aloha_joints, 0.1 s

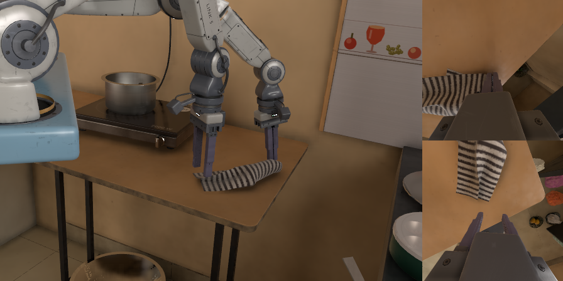R joints -29 49 108 0 23 20, 646 16 76, 0 0 -100, 16 -99 0, 44. L joints -5 75 55 0 40 99, 891 134 34, 17 -2 -99, 98 7 17, 2. Torso joints 752. Camera 339 -823 488, 33 87 -36, 94 -33 8
[-0.083, 1.316, 0.961, 0.005, 0.693, 1.721, 0.02, -0.505, 0.861, 1.884, -0.006, 0.398, 0.348, 0.55, 0.752]

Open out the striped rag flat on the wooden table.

[-0.083, 1.316, 0.961, 0.005, 0.692, 1.721, 0.04, -0.596, 0.935, 1.745, 0.009, 0.462, 0.512, 0.55, 0.752]
